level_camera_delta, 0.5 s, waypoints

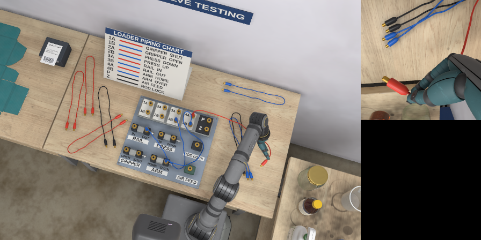R 413 1777 369, 42 38 -82, 0 91 42, 0, tips 13 32 106, 14 44 106, 6 37 57. Base. Camera 1957, 2 96 29, 100 -2 0

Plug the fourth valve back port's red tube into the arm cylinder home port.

R501500505503506492501t500511497i502491497m500500500 B500500500
